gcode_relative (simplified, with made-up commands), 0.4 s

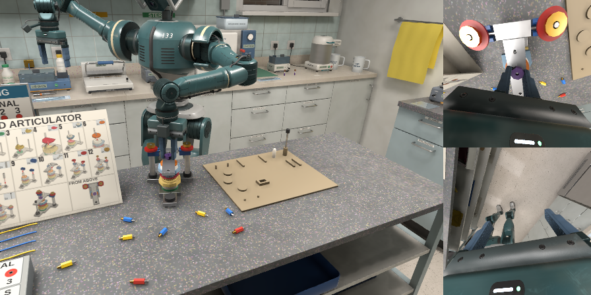R 374 -301 341, 0 0 -100, 0 -100 0, 110. L 527 307 140, 1 0 -100, -19 98 -1, 24. Base. Camera 1299 813 600, -83 -35 -43, -40 92 3

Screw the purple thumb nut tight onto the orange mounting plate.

T2 G91 G1 X2.1 Y-1.6 Z8.5 A-0.1 B0.0 C-19.1 S0.0
